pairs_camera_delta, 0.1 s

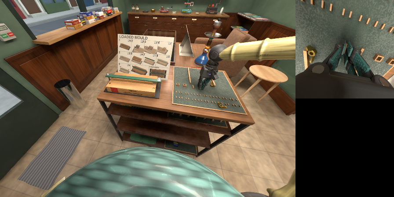R 381 -90 704, 1 66 75, -98 -14 13, 8. Camera 492, 0 -67 -74

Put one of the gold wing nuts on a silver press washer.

position x=-7 y=+5 z=-5 rotation rx=-0.1 ry=-0.1 rz=+0.0 grip=-8
